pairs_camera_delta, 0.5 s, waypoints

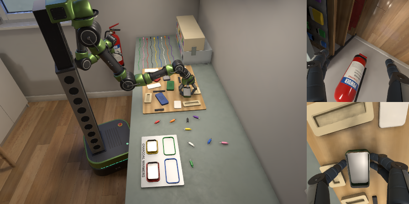R 245 -64 1439, 6 74 67, -100 0 8, 51, tips 0 -34 145, 12 35 146, -12 34 146. L -376 -427 1933, 23 35 91, -87 49 3, 126, tips 0 75 145, 12 -74 147, -12 -74 147. Base. Camera 1813, -6 -74 -67

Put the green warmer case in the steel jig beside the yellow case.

R: position x=-1 y=-7 z=-7 grip=-18 thumb thumb_x=+0 thumb_y=+19 thumb_z=-5 index index_x=+0 index_y=-17 index_z=-3 middle middle_x=+0 middle_y=-17 middle_z=-3 | L: position x=+0 y=+0 z=+0 | base forward=+0 left=+0 turn_left=+0.0
